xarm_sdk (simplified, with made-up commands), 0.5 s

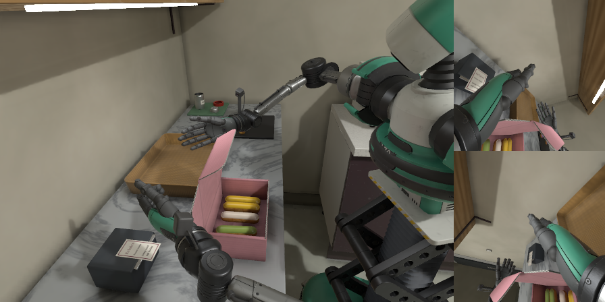R 568 -200 227, 29 94 16, 95 -25 -19, 15, tips 58 103 75, 25 125 110, 5 141 111, -17 139 102, -39 121 88. L 625 76 240, -14 -97 18, -97 17 18, 0, tips 65 -96 80, 23 -80 105, 4 -84 112, -13 -79 106, -32 -69 91. Base. Camera 523 535 564, -2 -88 -48, -100 5 -5
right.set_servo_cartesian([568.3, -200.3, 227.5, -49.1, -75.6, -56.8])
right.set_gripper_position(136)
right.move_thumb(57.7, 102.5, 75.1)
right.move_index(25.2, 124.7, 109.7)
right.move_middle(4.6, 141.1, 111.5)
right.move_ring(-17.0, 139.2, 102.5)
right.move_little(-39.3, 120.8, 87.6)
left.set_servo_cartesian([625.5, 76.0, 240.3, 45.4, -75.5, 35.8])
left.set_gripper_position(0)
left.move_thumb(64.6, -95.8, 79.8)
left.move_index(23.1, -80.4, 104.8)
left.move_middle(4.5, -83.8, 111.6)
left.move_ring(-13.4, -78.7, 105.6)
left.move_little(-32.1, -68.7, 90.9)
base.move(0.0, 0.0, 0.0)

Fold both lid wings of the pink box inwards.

right.set_gripper_position(0)
right.move_thumb(64.9, 96.8, 78.2)
right.move_index(23.2, 80.8, 104.8)
right.move_middle(4.6, 84.5, 110.6)
right.move_ring(-13.8, 80.6, 107.8)
right.move_little(-31.6, 69.8, 91.9)
left.move_thumb(63.9, -95.7, 79.3)
left.move_index(23.1, -80.5, 104.8)
left.move_middle(4.4, -83.6, 111.5)
left.move_ring(-13.4, -78.5, 105.6)
left.move_little(-32.2, -68.5, 90.9)
base.move(0.0, -0.1, 0.0)
